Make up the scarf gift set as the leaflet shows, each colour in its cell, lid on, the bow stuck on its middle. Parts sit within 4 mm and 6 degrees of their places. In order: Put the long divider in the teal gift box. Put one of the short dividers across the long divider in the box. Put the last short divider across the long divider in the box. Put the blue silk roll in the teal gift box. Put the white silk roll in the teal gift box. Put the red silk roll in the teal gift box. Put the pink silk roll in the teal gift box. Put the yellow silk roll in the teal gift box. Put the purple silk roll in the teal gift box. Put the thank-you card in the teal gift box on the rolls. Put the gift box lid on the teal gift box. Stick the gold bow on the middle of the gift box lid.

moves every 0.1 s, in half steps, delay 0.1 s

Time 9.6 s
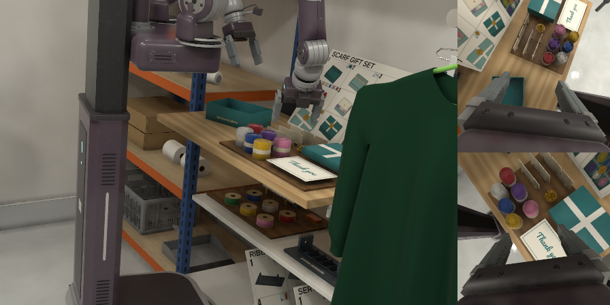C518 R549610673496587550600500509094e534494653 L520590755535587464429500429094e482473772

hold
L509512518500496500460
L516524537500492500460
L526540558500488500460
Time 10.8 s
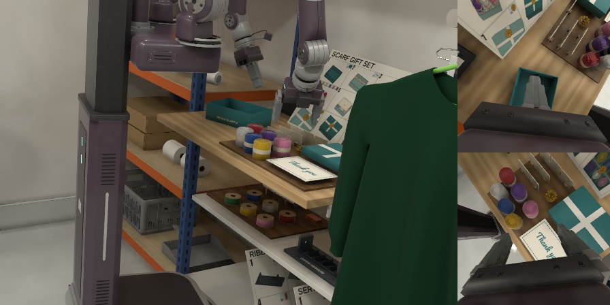C518 R550610673495587550600500509094e534494653 L533613779541587473446499416000e497494789

L499502502
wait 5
L497498501
hold
hold
L498516496
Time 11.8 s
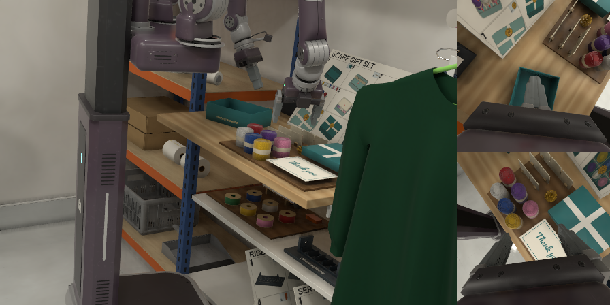C518 R550610673495587550600500509094e534494653 L533613779542587473446500416000e497495789

L497538493
L498556492
L499564490
L498562492
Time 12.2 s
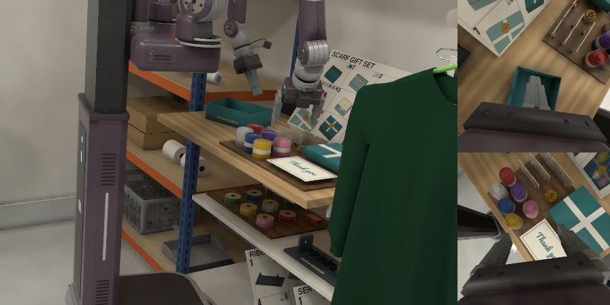C518 R550610673495587550600500509094e534494653 L533622777541587473446500416000e501505789

L499554494
L504538493499500497500
L512522489
L519508486
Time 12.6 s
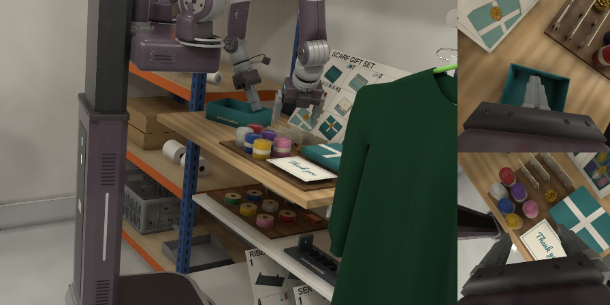C518 R550610673495587550600500509094e534494653 L534633775542586472446500416000e504514789

L522502481
L523498480
L522498481
L519498486
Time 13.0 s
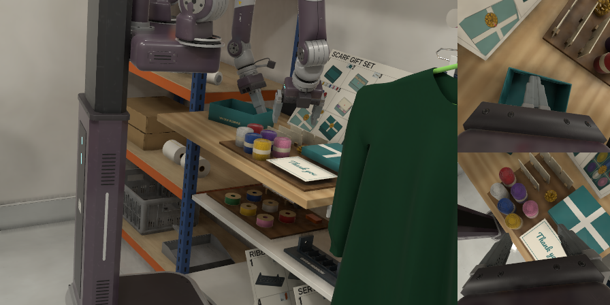C518 R550610673495587550600500509094e534494653 L539633771542587473446500416000e507514784

L510496492
L495486504
L482472512
L481448511
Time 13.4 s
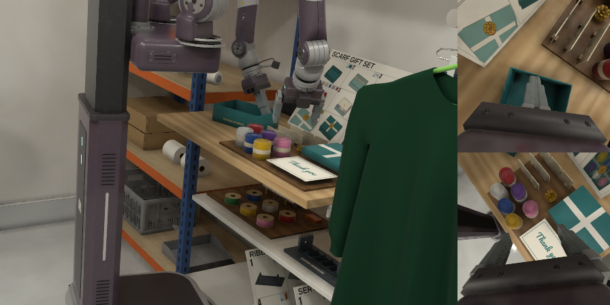C518 R550610673495587550600500509094e534494653 L540632771542587473446500416000e506512784

L487430508
L492434504
L494448501
L497464501
